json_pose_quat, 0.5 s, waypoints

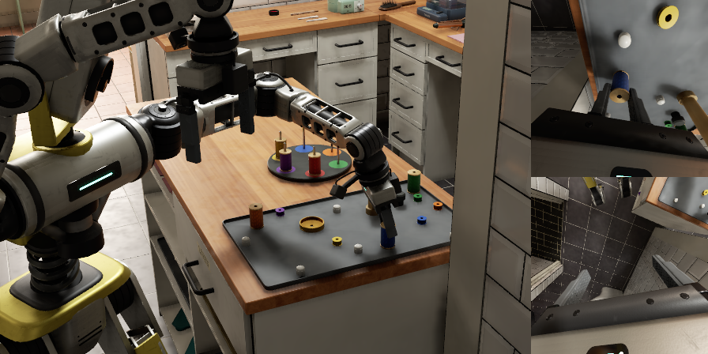R 404 5 432, 0 0 -100, 0 100 0, 110. L 412 502 50, 18 19 -97, -71 70 0, 31. Base. Camera 1071 -747 848, -56 71 -43, 80 60 -5
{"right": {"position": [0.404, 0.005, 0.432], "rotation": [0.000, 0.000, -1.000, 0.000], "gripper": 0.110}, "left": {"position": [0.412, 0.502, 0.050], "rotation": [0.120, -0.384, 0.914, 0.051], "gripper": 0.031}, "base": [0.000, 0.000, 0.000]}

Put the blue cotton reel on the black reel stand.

{"left": {"position": [0.403, 0.509, 0.139], "rotation": [0.121, -0.395, 0.909, 0.052], "gripper": 0.025}}
